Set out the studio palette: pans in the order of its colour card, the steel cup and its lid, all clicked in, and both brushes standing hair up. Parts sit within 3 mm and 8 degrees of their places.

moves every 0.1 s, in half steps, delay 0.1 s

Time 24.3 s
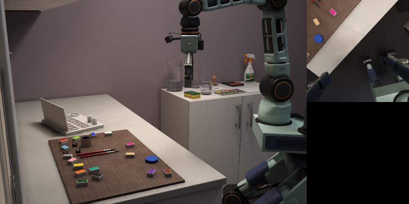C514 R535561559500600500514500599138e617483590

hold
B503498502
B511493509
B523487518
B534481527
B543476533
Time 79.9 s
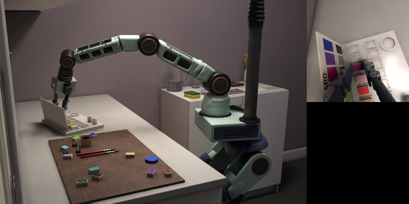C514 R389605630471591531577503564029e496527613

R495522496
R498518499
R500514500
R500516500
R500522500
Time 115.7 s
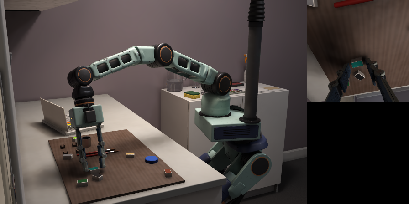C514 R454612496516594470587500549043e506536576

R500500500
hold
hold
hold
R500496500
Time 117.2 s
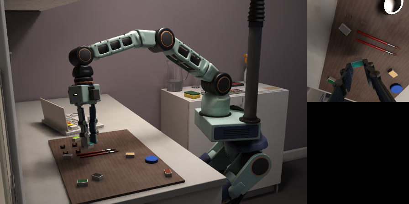C514 R447599519509598480544514589029e508522587

R479498574508442517500
R481498570508440517500
R479500567509438515500
R480500566510440513500
R480500566510442513500
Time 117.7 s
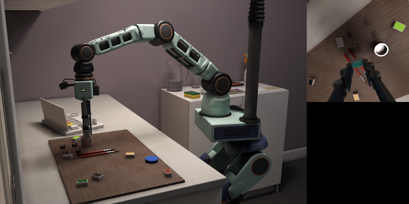C514 R441599539502599490487510599029e508516597

R482498566510440511500
R483498565511440509500
R481500564514440508500
R481498564514440508500
R482498566515438506500
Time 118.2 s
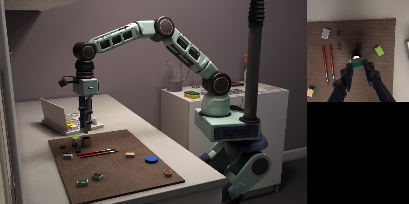C514 R436599556496600500436497576029e509512605

R482500566515440505500
R480500566515440505500
R479498567516440503500
R479498567517442501500
R481500568518442499500
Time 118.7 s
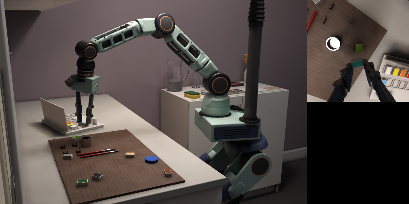C514 R430598575489599510405486528029e510509613

R480500572518440499500
R478500576520440498500
R477500577520442498500
R475504583521442496500
R476508586522444494500e498500540
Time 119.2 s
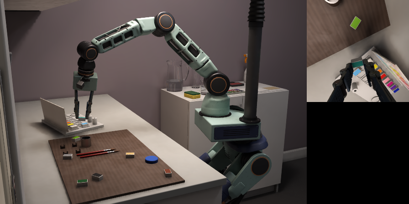C514 R424599595482596520405489470029e511507621

R478516576519450495500e495504537
R479522567517458496500e494506528
R485528550512472497500e494508519
R490530533507486499500e491508511
R495518515503496499500e496504505
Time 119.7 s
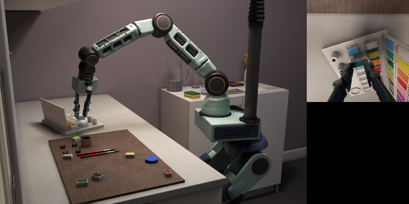C514 R419605614478594527423500436029e509509630

R500506504e500502500
R501500498500500500500
hold
R500500500
R500510500
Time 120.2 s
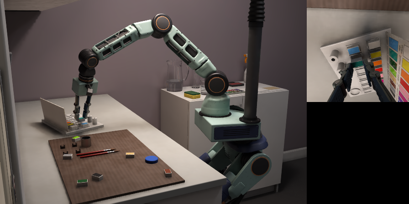C514 R419606614478594527423500436029e509509630

R501520498498500499500
R501522498
R500516500
R500514500
R500514500
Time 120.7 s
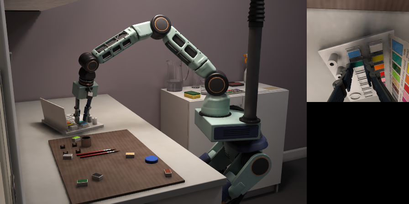C514 R419610614478594526423500436029e507510630

R500520500
R500528500
R500536500499500497500
R500540500
hold
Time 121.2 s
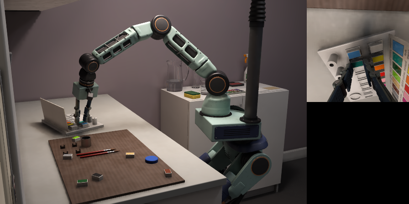C514 R419610614477594527423500436029e507511629

R500542500
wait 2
R500518500499500497500
R500500500500500500500
R500496500
hold
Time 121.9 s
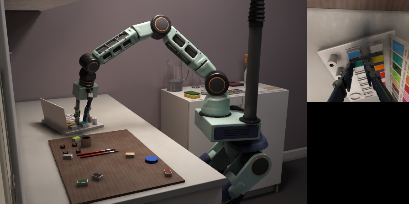C514 R419610614477593527423499436029e508510629

hold
R500496500500500500514
hold
hold
hold
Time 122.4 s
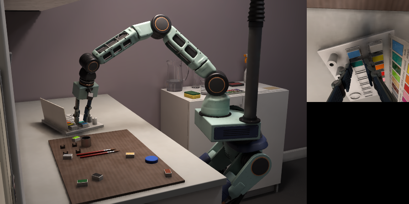C514 R419610614477593527423499436038e508510629

hold
hold
R501490498
R500470496
R504462480498500499500
R511468455492502499500
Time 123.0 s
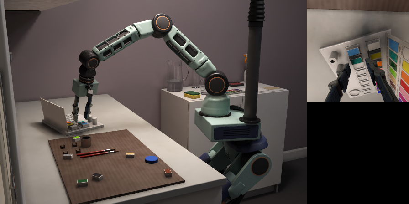C514 R419605613477594526423499436043e509508629

R515476426488504497500
R521486402483508495500
R523496386478510495500
R525498382475510493500
R527500379473510493500
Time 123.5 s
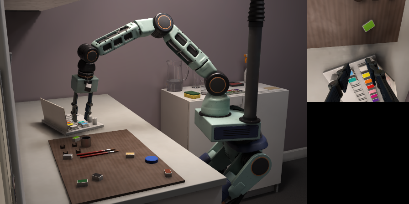C514 R424601589481597514419493441043e509508624

R527502379471510492500
R525502382472510490500
R526502380470512489500
R527502379470512489500e478526486
R527500379469512486500e476530485
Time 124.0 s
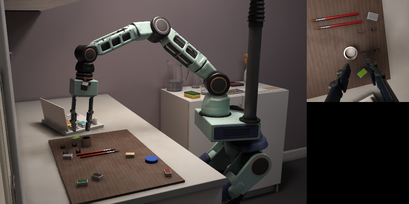C514 R433602553491599486412486454043e504514617

R523502381469512486500
R524502380469512486500
R526502380471510485500
R524502380472510484500
R526504380472510484500
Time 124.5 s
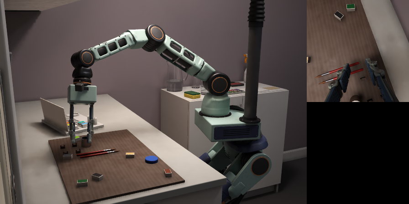C514 R439602520503592461406489467043e498524609

R527504379474510484500
R525502378476510485500
R525504378476508485500
R523506388480508487500
R521510400482506490500
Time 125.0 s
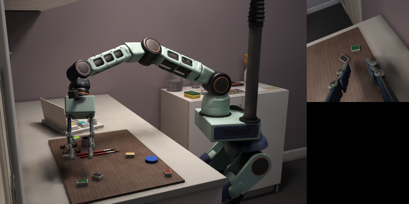C514 R447603488512581442403498477043e495537594

R517512425487504494500
R510518448493502497500
R504516471
R502510490
hold
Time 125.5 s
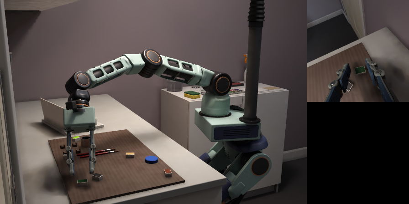C514 R450607475513577438402499479043e496545586

hold
hold
R500514500
R500526500
R497530501
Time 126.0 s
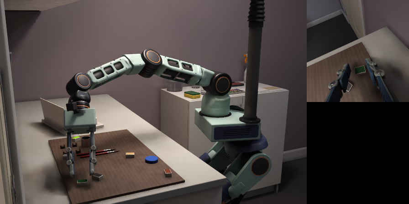C514 R450610475513577437402499479043e496546587

R497522501
R500514500
hold
hold
hold
R500500500500500500476
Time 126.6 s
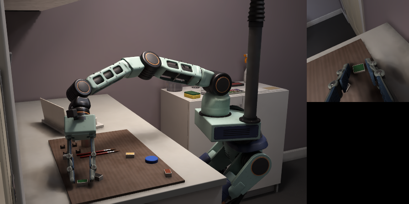C514 R450613475513577437402499479043e495547587

hold
hold
hold
hold
hold
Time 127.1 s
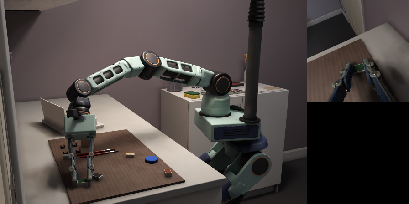C514 R450613475513577437402499479029e495547587

hold
hold
R500488500
R499464502501502498500
R496448514504508495500
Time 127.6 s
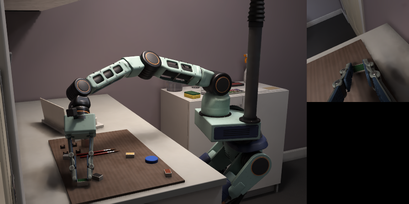C514 R449611475513577437402499479029e495547587

R493452532509514493500
R487462560515522491500
R480472587521532487500
R475482603524542484500
R473490613529548484500e522438544
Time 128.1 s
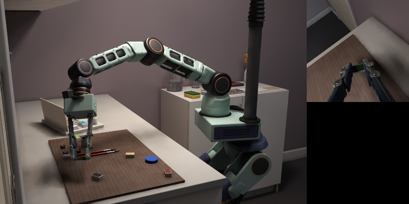C514 R446600490507583445400509501029e498534593

R473496617530554487500
R474498615527556488500
R475498607526556490500
R475498603526558491500
R477498599524560495500
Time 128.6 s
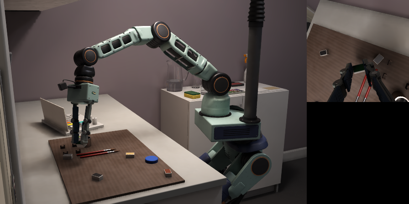C514 R438599521494594467416513553029e505517602

R477498599522560499500
R478498595521560502500
R478498597520562504500
R478498595518560508500
R478500597517560512500
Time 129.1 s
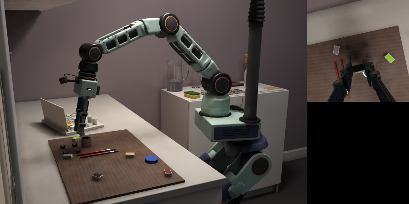C514 R432598548481598492459499591029e514508602

R478500597514562513500
R476498596513562516500
R475500598512560518500
R476500601510558522500
R476500605509556524500
